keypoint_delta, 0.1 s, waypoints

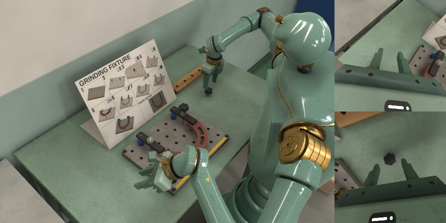R 230 883 1109, 0 100 0, 69 0 73, 58. L -54 803 524, -71 69 16, 23 1 97, 39. Base. Camera 960, 2 70 72, 100 -3 0

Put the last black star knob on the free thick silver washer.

R499523499501501500501501500 L500500498501500504499501504 B500500500
